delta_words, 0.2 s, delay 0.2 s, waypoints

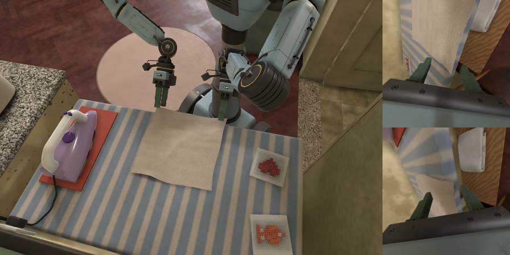R -153 749 555, -18 64 -75, 15 77 62, 65. L 79 749 491, -18 65 -74, 15 76 63, 65. Camera 775, -4 86 51, 100 5 0

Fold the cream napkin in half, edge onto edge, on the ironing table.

R left 3 near 13 tipaway 0 close 40 L left 3 down 1 near 13 tipaway 0 close 40
